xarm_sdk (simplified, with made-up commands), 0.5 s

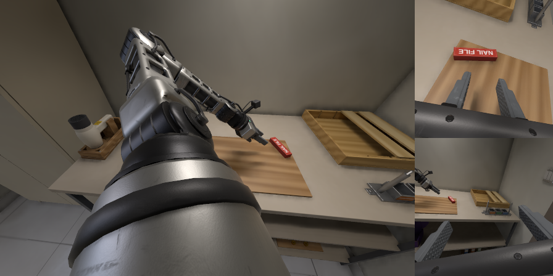R 283 -287 330, 60 80 -7, 74 -52 43, 110. L 392 441 101, 77 -17 -62, -22 -98 1, 43. Base. Head 75 41. Camera 62 81 477, 19 73 -66, 97 -26 0
right.set_servo_cartesian([283.2, -286.9, 329.8, 99.3, -64.4, 134.5])
right.set_gripper_position(850)
left.set_servo_cartesian([392.3, 440.9, 100.7, 179.5, -51.8, -12.2])
left.set_gripper_position(330)
base.move(0.0, 0.0, 0.0)
head.move(75.0, 41.1)

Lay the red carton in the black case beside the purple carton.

left.set_servo_cartesian([438.5, 458.7, 96.7, 179.7, -51.8, 10.5])
